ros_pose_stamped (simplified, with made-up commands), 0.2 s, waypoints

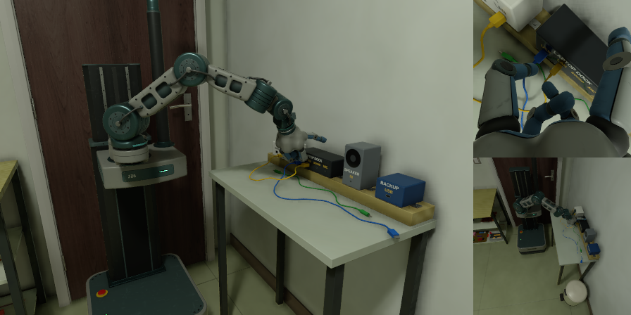R 388 540 86, -21 53 -82, 97 3 -23, 16, tips 0 -47 156, 118 0 143, 0 -12 141, 24 0 99. Base. Camera 1255 -163 421, -85 44 -28, 46 89 -1
pose: {position: {x: 0.3878, y: 0.5399, z: 0.0864}, orientation: {x: -0.688, y: -0.661, z: -0.112, w: 0.278}}
gripper: {position: 0.0163}
thumb: {thumb_x: 0.0000, thumb_y: -0.0470, thumb_z: 0.1564}
index: {index_x: 0.1176, index_y: 0.0000, index_z: 0.1429}
middle: {middle_x: 0.0000, middle_y: -0.0116, middle_z: 0.1411}
ring: {ring_x: 0.0237, ring_y: 0.0000, ring_z: 0.0988}
base: {forward: 0.0000, left: 0.0000, turn_left: 0.000}

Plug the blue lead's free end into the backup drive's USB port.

pose: {position: {x: 0.3870, y: 0.4983, z: 0.0904}, orientation: {x: -0.768, y: -0.556, z: -0.140, w: 0.284}}
gripper: {position: 0.0162}
thumb: {thumb_x: 0.0000, thumb_y: -0.0407, thumb_z: 0.1573}
index: {index_x: 0.1179, index_y: 0.0000, index_z: 0.1429}
middle: {middle_x: 0.0000, middle_y: -0.0061, middle_z: 0.1443}
ring: {ring_x: 0.0235, ring_y: 0.0000, ring_z: 0.0988}
base: {forward: 0.0001, left: 0.0000, turn_left: -0.001}
